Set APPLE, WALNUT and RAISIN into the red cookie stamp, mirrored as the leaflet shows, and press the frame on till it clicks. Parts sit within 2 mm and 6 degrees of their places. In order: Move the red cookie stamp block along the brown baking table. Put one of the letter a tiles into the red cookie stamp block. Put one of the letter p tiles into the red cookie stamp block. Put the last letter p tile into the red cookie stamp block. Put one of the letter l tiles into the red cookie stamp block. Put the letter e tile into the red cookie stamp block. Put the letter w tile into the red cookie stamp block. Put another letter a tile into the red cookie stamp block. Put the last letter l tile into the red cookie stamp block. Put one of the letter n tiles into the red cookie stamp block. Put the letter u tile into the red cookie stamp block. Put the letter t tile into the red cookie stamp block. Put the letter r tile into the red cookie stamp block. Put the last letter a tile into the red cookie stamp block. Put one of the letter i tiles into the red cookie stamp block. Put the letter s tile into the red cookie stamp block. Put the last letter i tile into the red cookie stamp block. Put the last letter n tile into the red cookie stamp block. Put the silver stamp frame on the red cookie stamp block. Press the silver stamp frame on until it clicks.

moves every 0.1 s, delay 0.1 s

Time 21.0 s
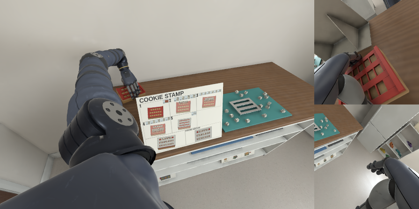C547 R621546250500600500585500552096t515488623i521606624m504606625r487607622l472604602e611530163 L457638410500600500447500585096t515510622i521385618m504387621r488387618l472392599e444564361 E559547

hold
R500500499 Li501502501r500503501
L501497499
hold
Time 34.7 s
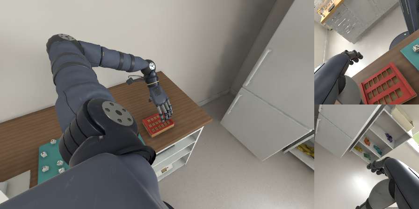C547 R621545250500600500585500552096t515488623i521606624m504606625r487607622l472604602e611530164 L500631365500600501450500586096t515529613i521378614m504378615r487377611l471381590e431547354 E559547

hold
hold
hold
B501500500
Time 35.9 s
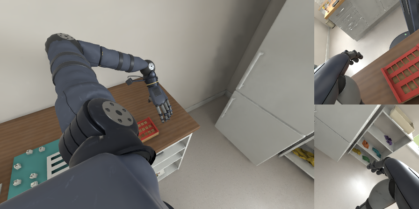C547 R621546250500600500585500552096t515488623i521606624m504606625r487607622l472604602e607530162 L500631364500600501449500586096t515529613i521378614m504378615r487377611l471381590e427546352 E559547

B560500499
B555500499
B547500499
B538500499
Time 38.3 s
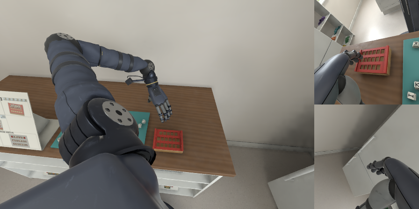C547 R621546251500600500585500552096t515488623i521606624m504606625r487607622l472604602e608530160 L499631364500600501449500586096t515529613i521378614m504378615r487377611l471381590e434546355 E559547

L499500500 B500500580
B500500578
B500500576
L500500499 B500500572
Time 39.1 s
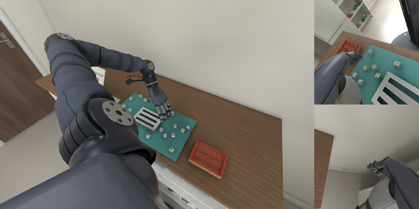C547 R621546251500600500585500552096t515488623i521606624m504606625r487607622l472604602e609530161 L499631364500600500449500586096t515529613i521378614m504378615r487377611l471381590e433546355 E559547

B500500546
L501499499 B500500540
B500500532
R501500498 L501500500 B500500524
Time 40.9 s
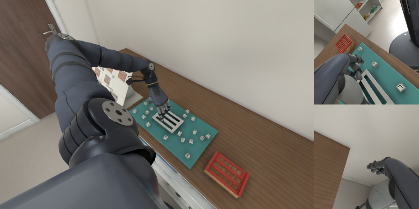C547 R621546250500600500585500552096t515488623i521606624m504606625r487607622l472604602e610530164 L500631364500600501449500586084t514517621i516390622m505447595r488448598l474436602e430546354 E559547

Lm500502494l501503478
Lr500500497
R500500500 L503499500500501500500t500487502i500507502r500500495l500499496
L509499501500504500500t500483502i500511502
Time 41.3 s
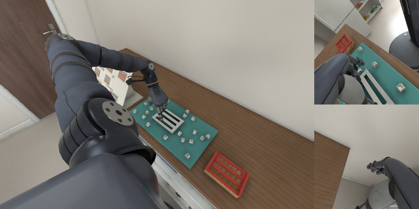C547 R621546250500600500585500552096t515488623i521606624m504606625r487607622l472604602e610530164 L500631364500600501449500586072t515512623i515395624m506456575r490460570l478461561e430546354 E559547

L517497503499508500500i500512501
L527495505499512500500t499490500i499511500
L537493505500516500500t499491499i499510499
L544490506501518501500t500489500i500511500
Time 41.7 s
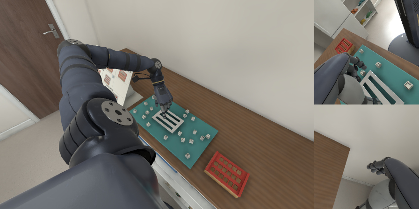C547 R621545250500600500585500552096t515488623i521606624m504606625r487607622l472604602e611530164 L507629365501600500460501592048t515495625i515409626m506457574r490460566l478461560e436553358 E559547

L547485506501518501500t500489500i500511500
L547481505500517500500t500490500i500512500
L543480504500515500500t500491500i500512500
L537482503500512500500t500491500i500512500
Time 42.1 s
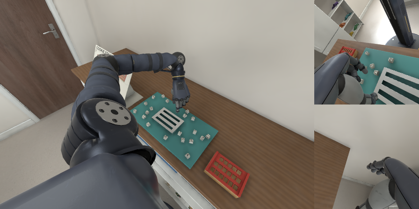C547 R621546250500600500585500552096t515488623i521606624m504606625r487607622l472604602e610530163 L527623368500600500486500599028t515483625i515422626m506457574r490460566l478461560e456568364 E559547

L530486502501510500500t500491500i500505500e538503504
L521490501501508500500t500496500i500506500
L513494501500505500500t500499499i500503499
L506498500500503500500t501495498i501508498m500500499r500500499l501500499
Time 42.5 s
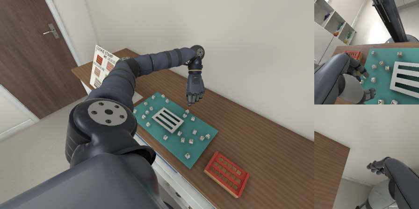C547 R621546250500600500585500552096t515488623i521606624m504606625r487607622l472604602e610530164 L541617369500600500502500600014t515473625i515432626m506457574r490460566l478461560e473571366 E559547

L502500500t500497499i500503499m500499500r501500500l501500500
Lt501493499i501506499m500500498r500500498l500500499
Lt500490498i501509498m500500497r500500497l500500497
Lt501489497i502511497
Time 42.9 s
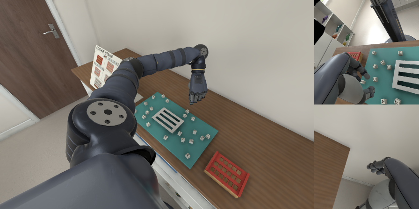C547 R621546250500600500585500552096t515488623i521606624m504606625r487607622l472604602e610530164 L543616370500600500505500600007t515469623i516438624m506456573r490460566l479461559e476571366 E559547

Lt499505502i499494502m500500502r500500502l500500501
Li498490503m500500502r500500502l500500502
Lm500500502r500500502
L499500500m500500501r500500501l500500501
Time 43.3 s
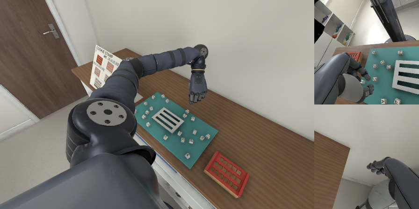C547 R621546250500600500585500552096t515488623i521606624m504606625r487607622l472604602e610530164 L543616370500600500505500600005t515467624i516439625m506457573r490460565l478461558e476571366 E559547

Lt500501500
L499500500
hold
hold
L501503501500496500500
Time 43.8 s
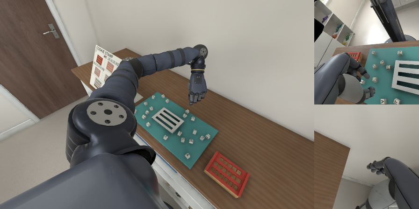C547 R621546250500600500585500552096t515488623i521606624m504606625r487607622l472604602e610530164 L542617370500600500505500600010t515471625i515436626m506457574r490460566l478461559e475571366 E559547

L503508501500491500500
L505513502500485500500
L506518503500480500500
L508523504500474500500
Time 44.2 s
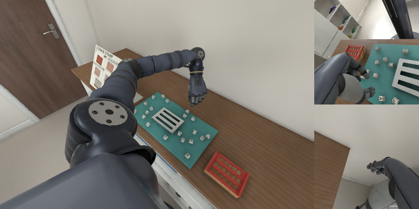C547 R621546250500600500585500552096t515488623i521606624m504606625r487607622l472604602e610530164 L544621370500600500487500599010t515471625i515436626m506457574r490460566l478461559e474572366 E559547

L509525504500470499500
L509525504500469499500
L510525505500468500500
L510525505501468500500
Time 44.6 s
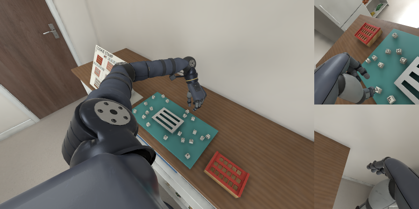C547 R621546250500600500585500552096t515488623i521606624m504606625r487607622l472604602e610530164 L548632372499600499445500583010t515471625i515436626m506457574r490460566l478461559e468575365 E559547

L510524504501469499500e485499498
L509522503501473499500
L507520503500477499500
L505518502500484499500
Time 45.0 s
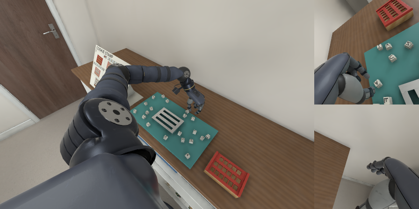C547 R621546250500600500585500552096t515488623i521606624m504606625r487607622l472604602e610530164 L552643374499600500414500552010t515471625i515436626m506457574r490460566l478461559e462576364 E559547

L503514501501490499500
L501509500
L500504500500499500500
L500502500
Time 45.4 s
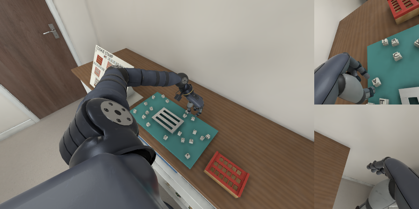C547 R621546250500600500585500552096t515488623i521606624m504606625r487607622l472604602e610530164 L553648375500600500408500540010t515471625i515436626m506457574r490460566l478461559e461577363 E559547

hold
hold
hold
L502507496501501500500
L504514494501502500500
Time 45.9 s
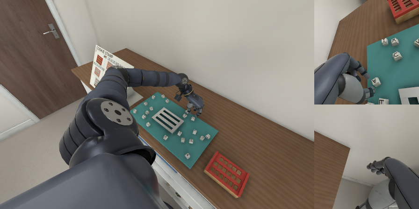C547 R621546250500600500585500552096t515488623i521606624m504606625r487607622l472604602e610530164 L553649375500600500408500540010t515471625i515436626m506457574r490460566l478461559e461578363 E559547

L503514495500502500500
L501511498
L500508500
L499505501
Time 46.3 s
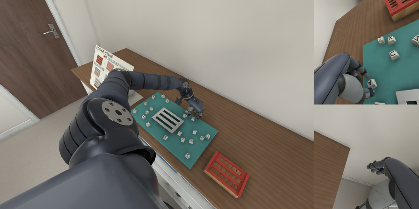C547 R621546250500600500585500552096t515488623i521606624m504606625r487607622l472604602e610530164 L554654373500600500409500542010t515471625i515436626m506457574r490460566l478461559e463581362 E559547

hold
L500500499
Lt500495500i500505500
L500500500t500494500
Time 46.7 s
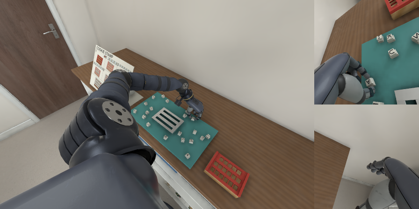C547 R621546250500600500585500552096t515488623i521606624m504606625r487607622l472604602e611530164 L555655373500600500409500542010t515471625i515436626m506457574r490460566l478461559e463581362 E559547

Lt500494500i501506500
Lt500499499i500502499
Lt500494498i501507498m500500499r500500499
Lt500492497i501508497m500500497r500500497l501500498
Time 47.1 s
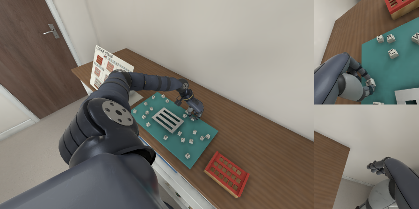C547 R621546250500600500585500552096t515488623i521606624m504606625r487607622l472604602e610530164 L555655373500600500409500542004t515467625i516439626m506457574r490460566l478461559e463581362 E559547

Lt501492498
Lt501491498i501508498m500500497r500500497l501500497
Lt501490497i501508497m500500497r500500497
Lt502489497i502510497m500500497r500500497l500500498
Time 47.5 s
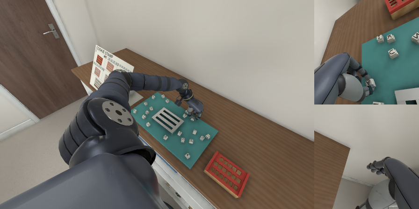C547 R621546250500600500585500552096t515488623i521606624m504606625r487607622l472604602e610530164 L554655373500600500409500542003t515466624i516441625m506456571r490460563l479461557e463581362 E559547

Lt502487496i502511496m500500497r500500497l500500498
L500499500t502487496i502512496m500500497r500500497l500499498
L500490500
L500481499m500500497r500499498l501499498
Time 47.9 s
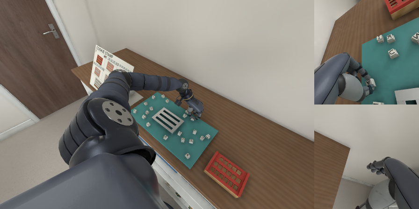C547 R621546250500600500585500552096t515488623i521606624m504606625r487607622l472604602e610530164 L554655373500600500409500542002t515465624i516441625m506456567r490460559l479460554e463581362 E559547

L501480497499502498500
L504482492498506496500m500500497r500499498l500499498
L509485481498514498500
L514487470499522500500
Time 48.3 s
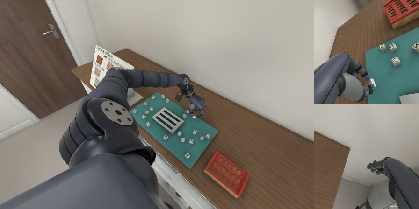C547 R621546250500600500585500552096t515488623i521606624m504606625r487607622l472604602e611530164 L556647370503600499413504548002t515465624i516441625m506456564r491459557l479459552e462579363 E559547

L520490460500529500500m500499499r499499499l500499499e529507501
L523492454500533500500e538509500
L523495451500535500500e544511497
L523497451500535500500r500498500e548511493
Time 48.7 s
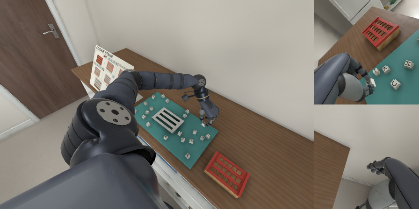C547 R621545250500600500585500552096t515488623i521606624m504606625r487607622l472604602e610530164 L565642352502600497443504582002t515465624i516441625m507455563r490458556l478458551e474582363 E559547

L523498452499534500500e552510490
L523499451499534501500
L523500451500535501500
L523500451500535500500
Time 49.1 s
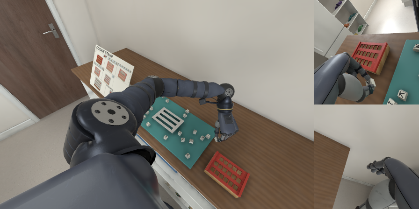C547 R621545250500600500585500552096t515488623i521606624m504606625r487607622l472604602e611530164 L575641330500600496494504600003t515465624i516441625m507455563r490457556l478458551e497586359 E559547

R500500499 L523501451500535500500
L522502452500534500500e556497466
L520503457500530500500
L516503464501525500500
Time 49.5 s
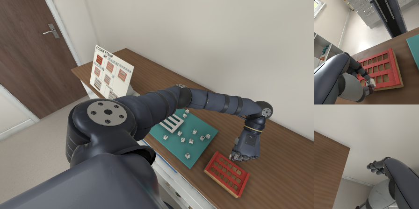C547 R621545250500600500585500552096t515488623i521606624m504606625r487607622l472604602e610530164 L585642309498600496545505589003t515465624i516441625m507455563r490457556l478458551e522587346 E559547

L511505474500518500500
L508506484500511499500
L504505492500506499500
L501503497
